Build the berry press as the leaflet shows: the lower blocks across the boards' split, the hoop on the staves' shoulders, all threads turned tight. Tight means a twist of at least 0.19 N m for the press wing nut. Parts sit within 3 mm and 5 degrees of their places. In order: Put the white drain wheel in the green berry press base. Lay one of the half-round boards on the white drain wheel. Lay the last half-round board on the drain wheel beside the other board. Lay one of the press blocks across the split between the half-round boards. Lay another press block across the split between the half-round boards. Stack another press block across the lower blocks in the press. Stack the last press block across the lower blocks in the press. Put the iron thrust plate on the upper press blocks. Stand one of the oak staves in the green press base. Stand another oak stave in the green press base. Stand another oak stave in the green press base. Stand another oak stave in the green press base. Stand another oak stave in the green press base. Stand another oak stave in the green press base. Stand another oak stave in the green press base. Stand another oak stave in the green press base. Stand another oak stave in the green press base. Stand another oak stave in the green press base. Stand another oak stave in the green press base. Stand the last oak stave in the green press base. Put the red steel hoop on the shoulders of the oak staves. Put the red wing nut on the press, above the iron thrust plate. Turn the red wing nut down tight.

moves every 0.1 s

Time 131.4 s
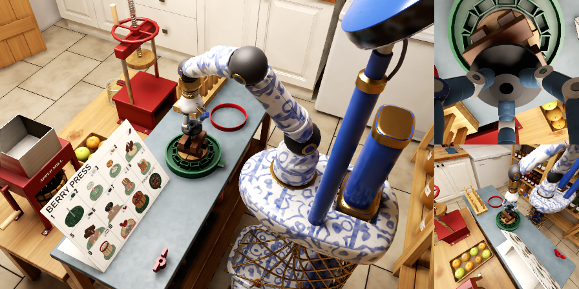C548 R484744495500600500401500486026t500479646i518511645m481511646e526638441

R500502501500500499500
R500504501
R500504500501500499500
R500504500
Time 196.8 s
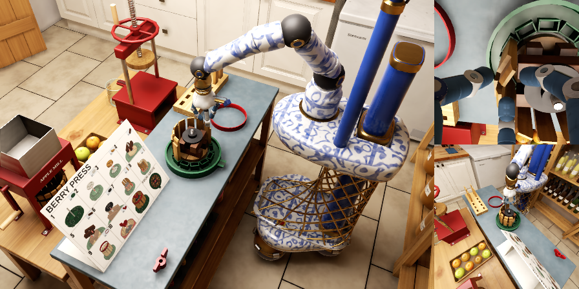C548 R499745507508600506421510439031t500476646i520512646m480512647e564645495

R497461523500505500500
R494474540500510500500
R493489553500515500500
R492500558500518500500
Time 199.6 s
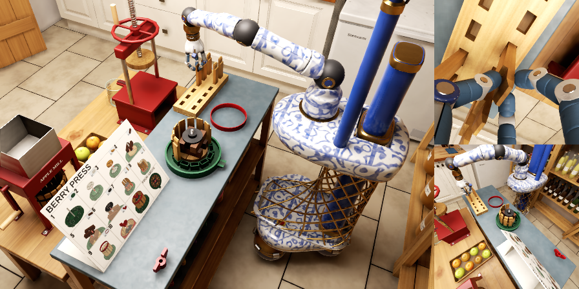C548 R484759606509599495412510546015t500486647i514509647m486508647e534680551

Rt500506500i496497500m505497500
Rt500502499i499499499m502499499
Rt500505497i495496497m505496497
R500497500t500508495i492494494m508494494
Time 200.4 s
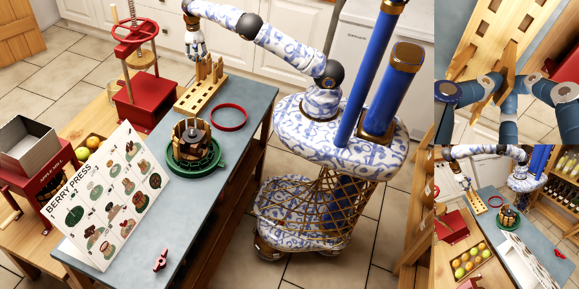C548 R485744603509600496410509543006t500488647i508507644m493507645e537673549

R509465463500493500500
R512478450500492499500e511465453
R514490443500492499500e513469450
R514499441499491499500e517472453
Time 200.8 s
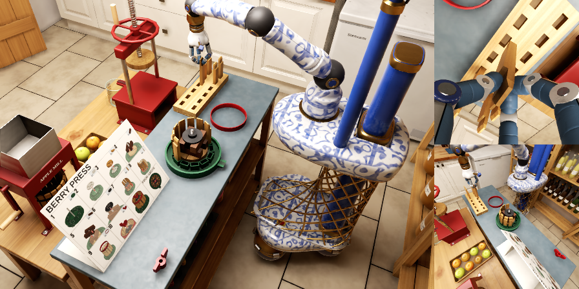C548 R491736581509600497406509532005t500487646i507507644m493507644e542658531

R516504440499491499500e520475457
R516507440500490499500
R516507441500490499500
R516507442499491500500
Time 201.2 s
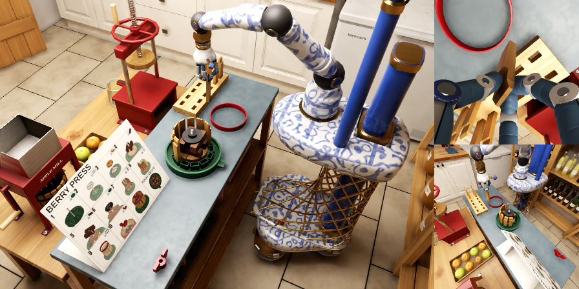C548 R498738555509600499402509517005t500487646i507507644m493507644e553647514

R517508442499490500500
R517508442500490499500e525488473
R515507441500491499500e524492474
R514507441499491500500e523493478
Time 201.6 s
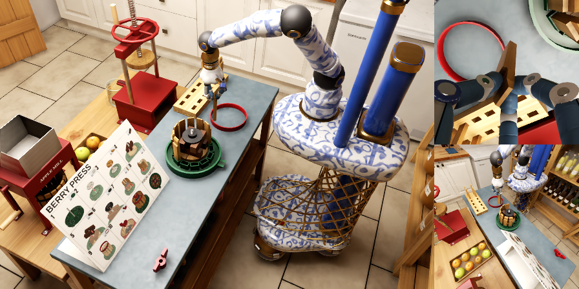C548 R506742529509600500400509503005t500487646i507507644m493507644e565641502

R513508441499491500500
R509507442500492499500
R500506446500493499500
R492506454499494500500
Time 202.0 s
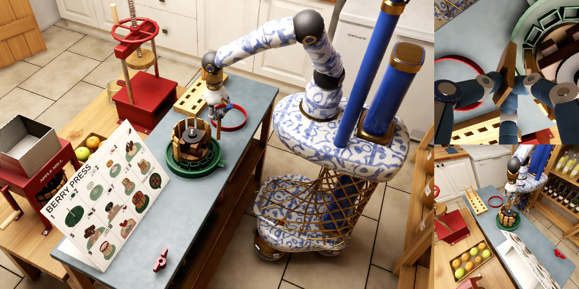C548 R509745505509600502401510491005t500487646i507507644m493507644e572640493

R488507470499496500500
R487507485499498500500
R490506494499499500500
R495503498499499500500
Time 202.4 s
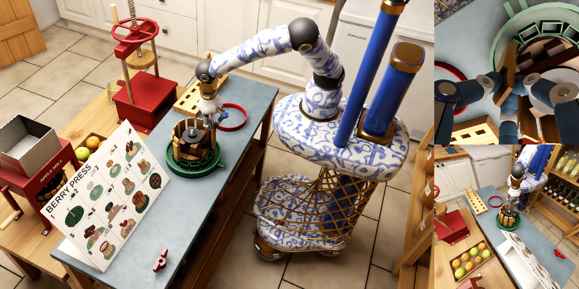C548 R504748498510600502401510488005t500487646i507507644m493507644e568644490

hold
hold
hold
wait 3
R498500500
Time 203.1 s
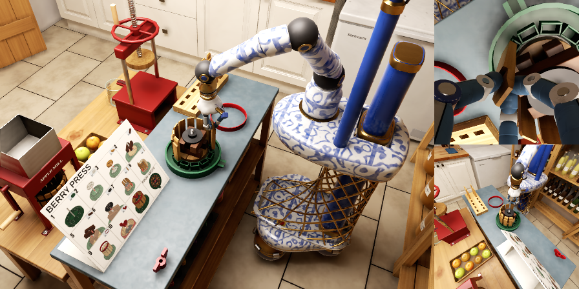C548 R504748498510600501401510487005t500487646i507507644m493507644e568644490

R496501500
R496503500
R498504501
R499504501e498504495
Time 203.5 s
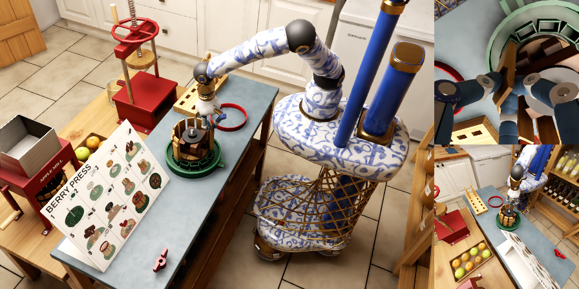C548 R503749498510600501401510487005t500487646i507507644m493507644e567646489

R500505500e499504495
R500506500i496493497m505493497
R500504500t500509496i495494497m505494497
hold
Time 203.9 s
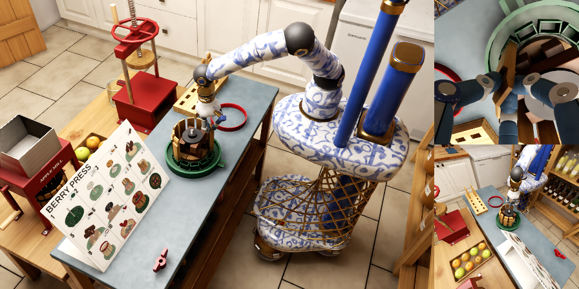C548 R502751498510600501401510487005t500487647i507507644m493507645e566647488

hold
hold
R500506500t500508496i497495497m504495497
R500512500t500502498i502498499m499498499
R500513500t500495499i509502501m492502501
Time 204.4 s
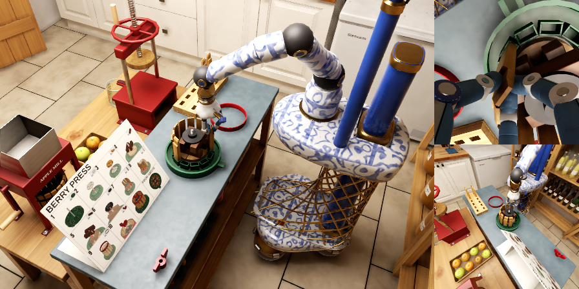C548 R502754498510600501401510487006t500487647i507507644m493507644e565648488

R501509500t500492500i511504502m489504502
R501504500t500493500i511504503m488504503
R500501500i506503502m493503502
Rt500499500i502501501m497501501
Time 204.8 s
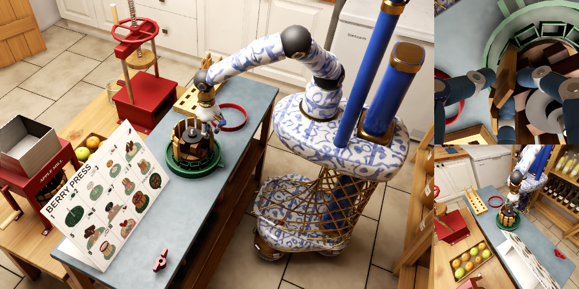C548 R503757498510600501401510487026t500479646i518510647m482510647e564649487

hold
R500496500t500497500i502502500m498501500
R500480500
R500462503500502500500t500498500i502501500
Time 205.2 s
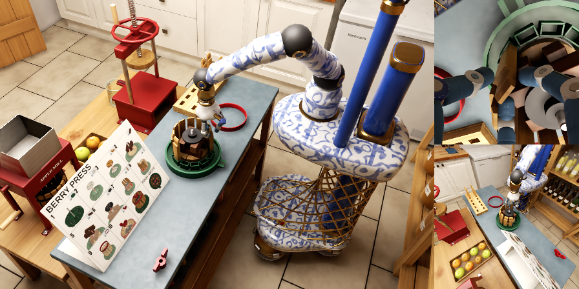C548 R502753498509600501401510487030t500477646i520512647m480511647e565648488

R501454514500505500500
R501457528500508500500e512484514
R500470545500511500500
R501485558501513499500
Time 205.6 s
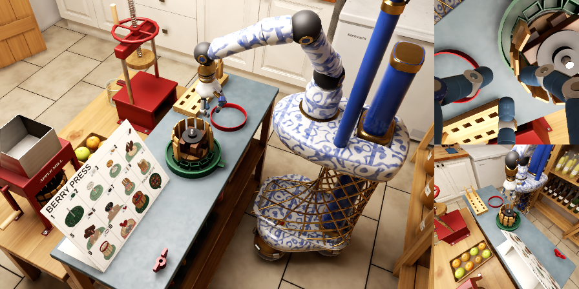C548 R502735510509600500400509499031t500476646i520512647m480512647e570640495

R501498565501513499500
R501505566500513500500e482504520
R502509566500514500500e479508520
R502510565501514500500e477510522
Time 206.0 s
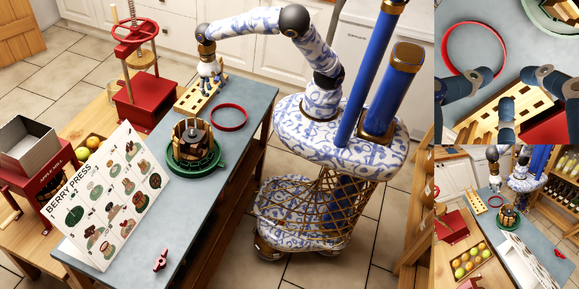C548 R502737538509600498402510519031t500476646i520512647m479512647e562642505

R503510566501514500500e476512525
R503510565501513500500e476513528
R503510565501512500500e477515531
R504509565501511501500e478517535
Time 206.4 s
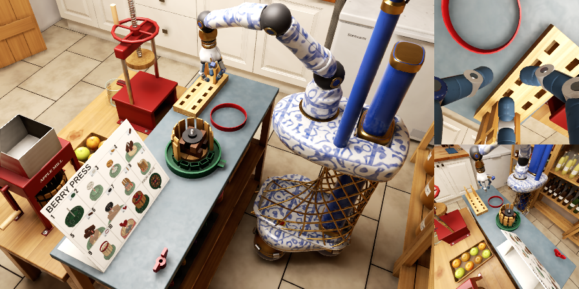C548 R503741567509599496408510539031t500476646i520512647m479512647e551648517

R504508565501507501500e481518538
R505507565501504500500e483520541
R504507562e486521542
R503507556e490521540
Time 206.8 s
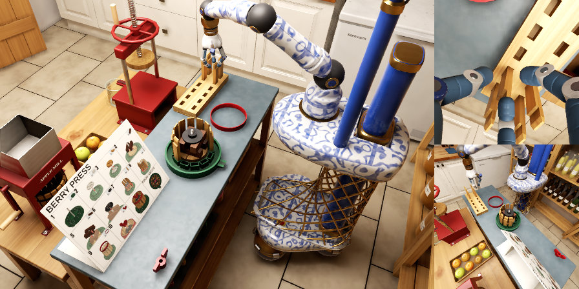C548 R504745596509599495412510546031t500476646i520512647m479512647e543657536

R503510543
R502513528
R500508513
hold
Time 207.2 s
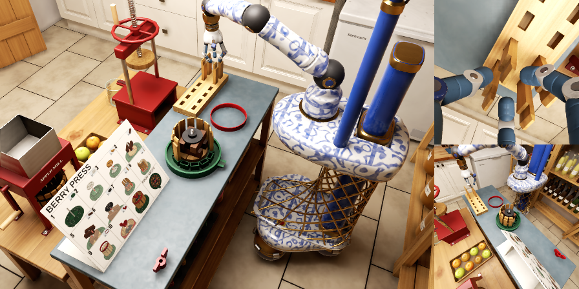C548 R505749610509600495412510546031t500476646i520512647m479512647e541663546

hold
hold
R500512500t500502500i497498500m503498500
R499524501t500505500i495497500m505497500
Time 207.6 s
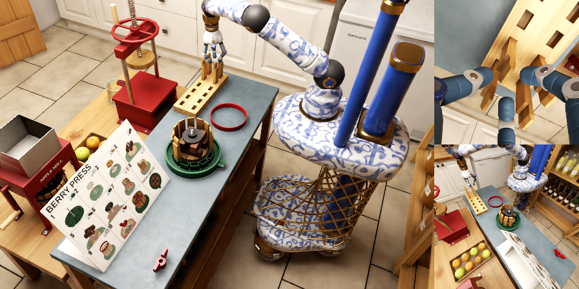C548 R505751610508600496411509546030t500477646i520511647m480511647e541664546

R499524501499500499500m505497500
R500517500t500505500i495497499m506497499
Rt500505500i495497499m506497499
Ri495497500
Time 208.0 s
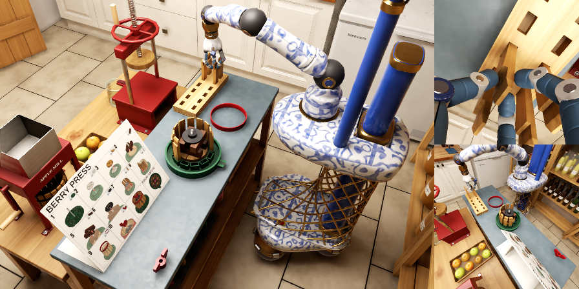C548 R504759610509599495412511546017t500483646i514508646m486508646e539668548

Rt500505500i496498500m504498500
Rt500503500i496498500m504498500
Rt500499500i495497500m504497500
R500500500m500499500
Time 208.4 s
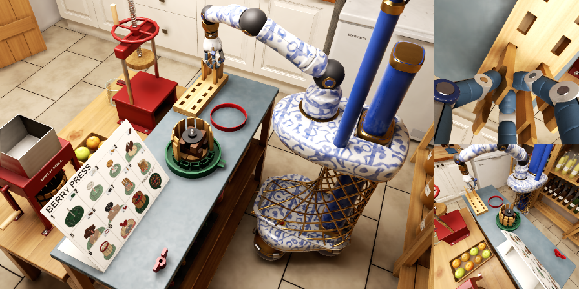C548 R504759610509599495412510546010t500485647i510507647m490507647e539668548

Ri495496499
R500499500i495496499
R500495500t500505498i496497497m505497497
R500482500t500509497i493495495m510494495
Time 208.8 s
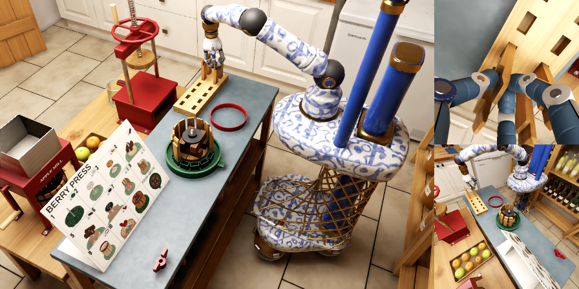C548 R504758610509599495412510546008t500483647i506504647m490506646e539667548

R500468498t500511495i491494493m512493493e506487493
R501460489m509494495e508481486
R500458478m509494495e511476479
R501469462500499500500e513474469
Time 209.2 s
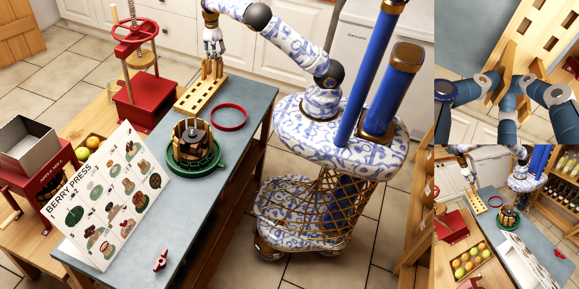C548 R504742605509600496411510545004t500485646i505504646m493505645e543659542

R501483448e514474460
R502494441500499500500e515477457
R504501439e517480459
R505505438499498500500e519483462
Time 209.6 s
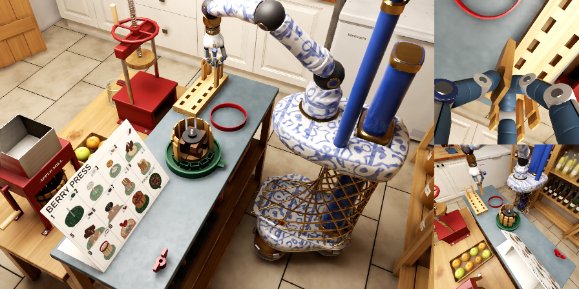C548 R506738580508600497411509544004t500485646i505504646m494505645e550648524

R506506439
R507506439499499499500i491494494
R508506439499499499500
R508505440500498500500e523489471
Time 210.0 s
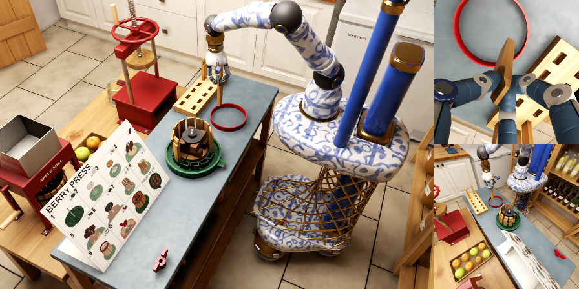C548 R510741553508600496410509542004t500485646i505504646m494505645e561642510

R508504440e523491472
R508504438499499500500e524493476
R508504439499498500500e522495479
R507504439e520497480
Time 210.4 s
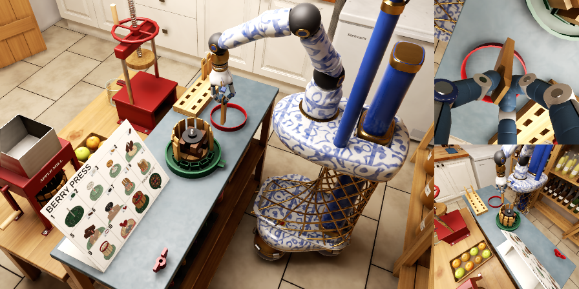C548 R514743526508600497408508539004t500485646i505504646m494505645e572638498

R504504439499499499500e516500480
R499503439e512505479
R493503442499499500500e506509478
R483504451e495514479
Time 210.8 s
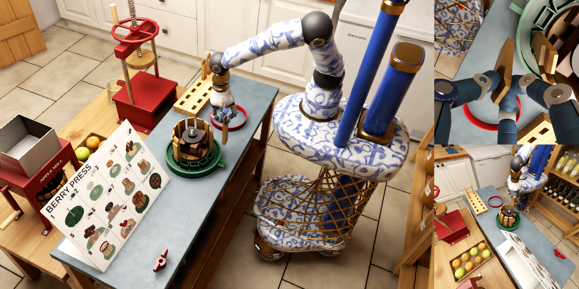C548 R514744500509600498408509538004t500485646i505504646m494505645e577640488

R474505462e485519482
R473507479
R479508494
R488505500
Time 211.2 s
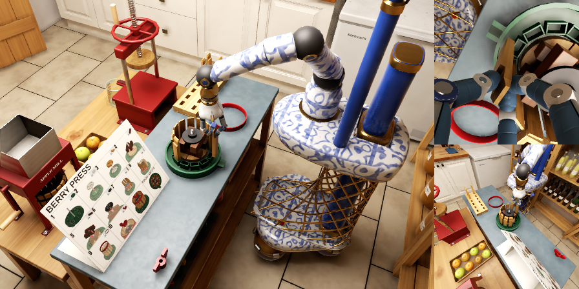C548 R504747489509600497408510538004t500485646i505504646m494505645e571648482

R494502501
hold
hold
R500500500
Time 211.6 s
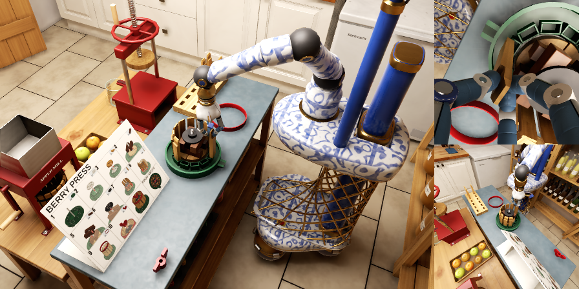C548 R503748489509600497408510538004t500485646i505504646m494505645e569648483

hold
hold
R498500502
R496500503
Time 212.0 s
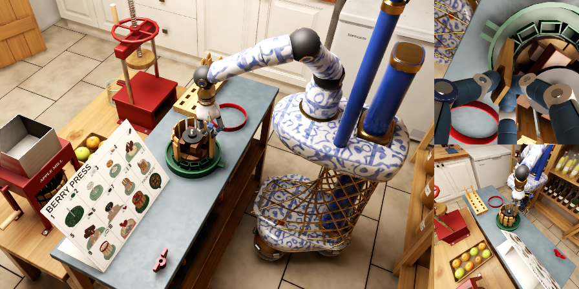C548 R502748489509600497408509538004t500485646i505504646m494505645e569649483

R496500504
R496501504
R496502503
R498503501
